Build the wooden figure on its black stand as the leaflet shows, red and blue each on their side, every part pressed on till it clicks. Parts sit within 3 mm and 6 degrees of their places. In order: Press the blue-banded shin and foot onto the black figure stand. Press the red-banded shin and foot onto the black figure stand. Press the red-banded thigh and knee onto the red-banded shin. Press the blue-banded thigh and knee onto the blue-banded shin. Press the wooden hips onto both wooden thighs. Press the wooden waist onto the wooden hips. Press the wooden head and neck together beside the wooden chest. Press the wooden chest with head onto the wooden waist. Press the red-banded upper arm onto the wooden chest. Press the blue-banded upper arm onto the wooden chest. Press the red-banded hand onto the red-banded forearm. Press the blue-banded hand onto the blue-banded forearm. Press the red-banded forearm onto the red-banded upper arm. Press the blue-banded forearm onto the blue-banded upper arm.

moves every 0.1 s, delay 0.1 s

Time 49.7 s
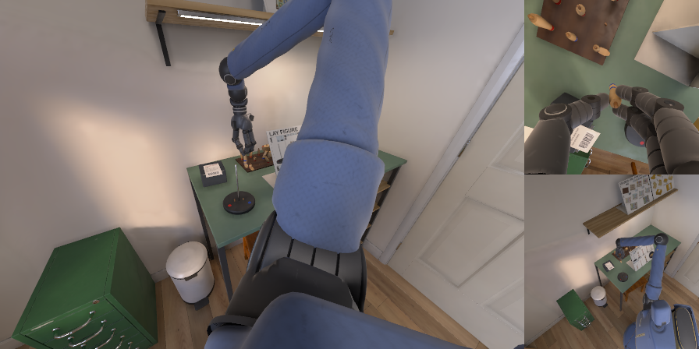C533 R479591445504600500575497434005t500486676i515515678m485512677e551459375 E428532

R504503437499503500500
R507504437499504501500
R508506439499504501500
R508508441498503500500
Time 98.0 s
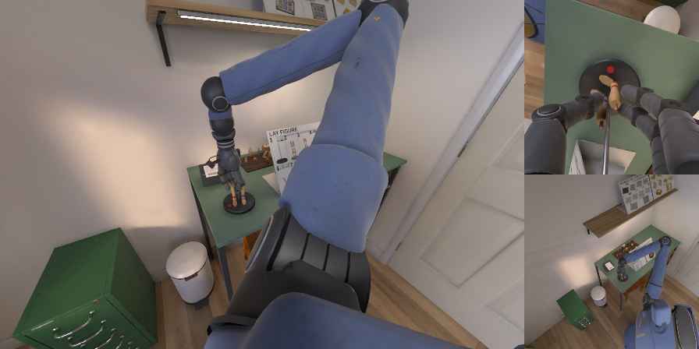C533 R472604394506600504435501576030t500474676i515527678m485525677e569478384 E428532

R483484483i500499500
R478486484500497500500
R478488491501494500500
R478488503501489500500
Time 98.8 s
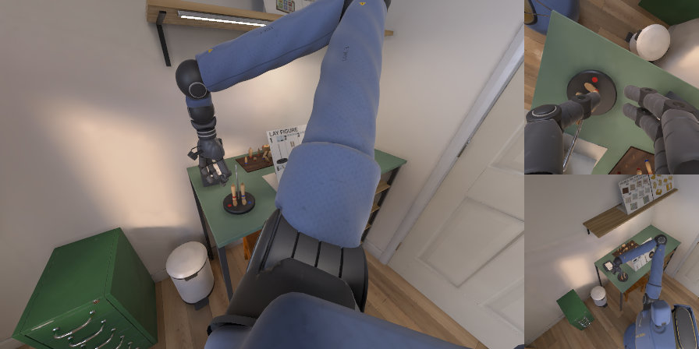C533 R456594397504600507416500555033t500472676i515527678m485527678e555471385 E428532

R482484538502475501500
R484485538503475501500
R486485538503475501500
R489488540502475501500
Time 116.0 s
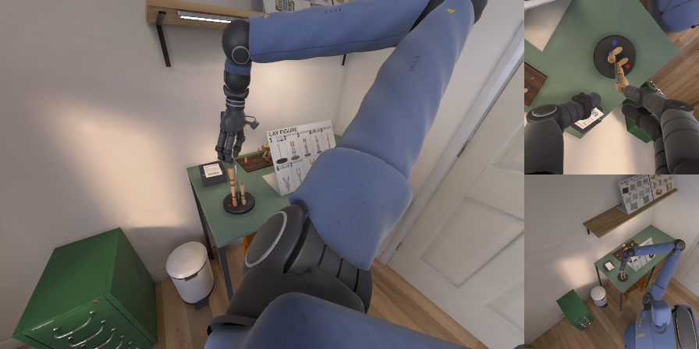C533 R473572402485599506460499408032t500472676i515526678m485527678e592478367 E428532

R503496551501498500500
R503506558501497500500e485500514
R503511560501497500500
R504513560501497500500
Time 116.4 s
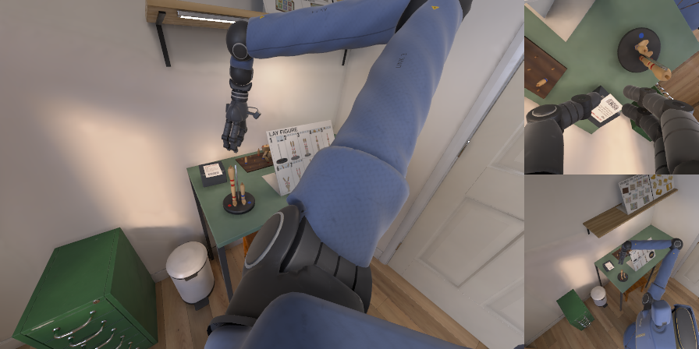C533 R474572423485599504464499407032t500472676i515526678m485527678e588477369 E428532

R505514559502498500500
R508514559502498500500
R511513559502497500500
R516513559502497500500
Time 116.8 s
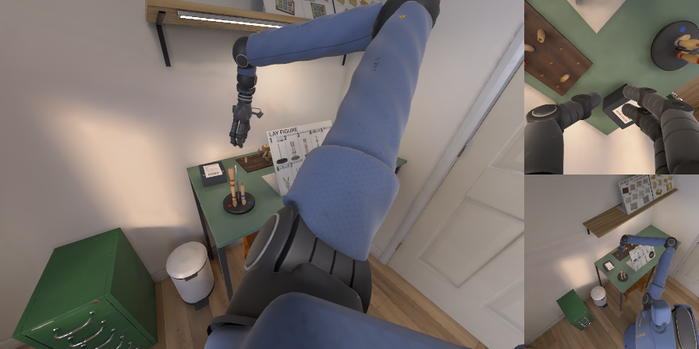C533 R477578449484599504468498405032t500472676i515526678m485527678e580479377 E428532

R519514557502497500500
R523513556502497500500
R526513554502497500500
R530513553502498500500
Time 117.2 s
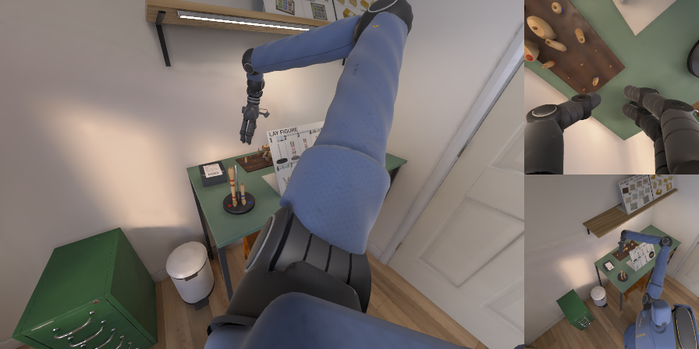C533 R486583473484599503473499404032t500472676i515526678m485527678e573482384 E428532

R533513552502498500500
R536513550502497500500
R539512547501497499500
R541512545501498499500
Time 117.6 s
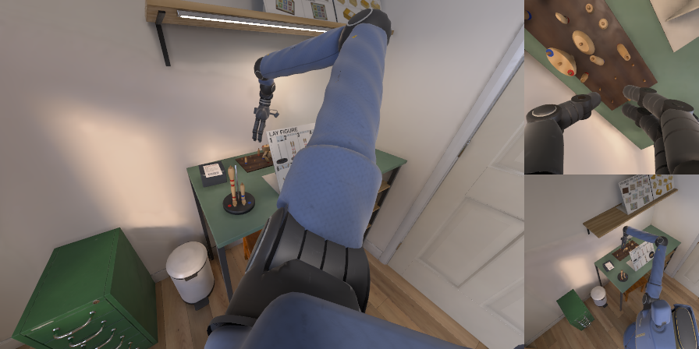C533 R502590497483599503477499403032t500472676i515526678m485527678e564486392 E428532

R542512544502498500500
R543512544502498500500
R542512542501497500500
R539511538
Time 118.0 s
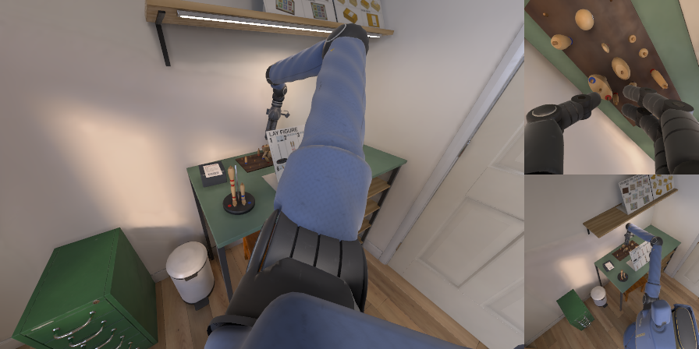C533 R517594513483598502480499402032t500472676i515526678m485527678e558491397 E428532

R534510533502498499500
R530508529502498499500
R528509526
R523509522501499500500
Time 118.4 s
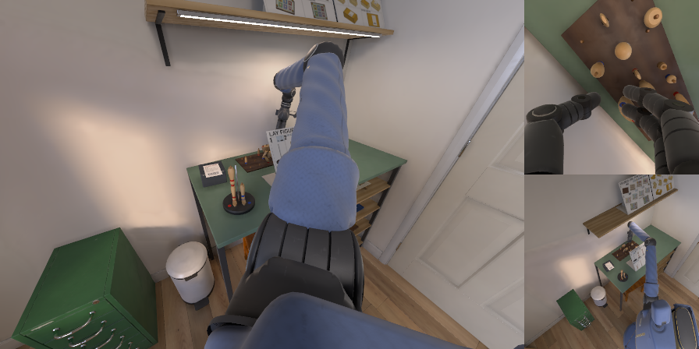C533 R533599529483599502484499401032t500472676i515526678m485527678e545502407 E428532

R516510514
R509506506
R504502500
hold
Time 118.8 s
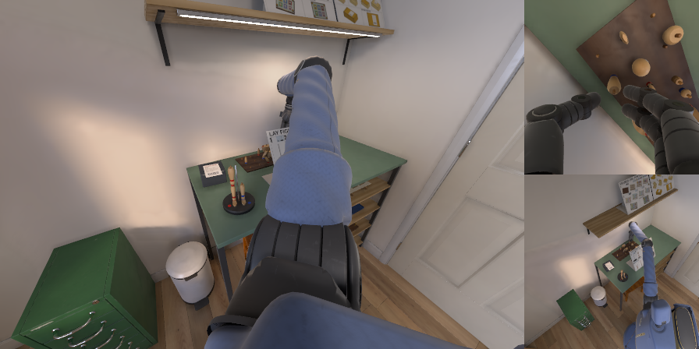C533 R537603533483598502484500401032t500472676i515526678m485527678e542508410 E428532

hold
hold
R499503498
R499509497
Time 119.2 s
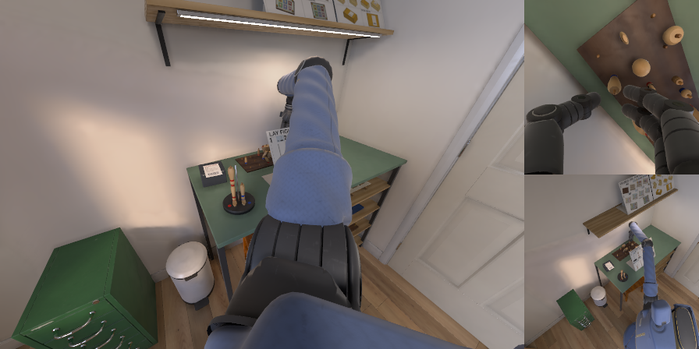C533 R537603533483598503484500401032t500472676i515526678m485527678e542508410 E428532

R500516497
R500520496
R500519496
R500512497
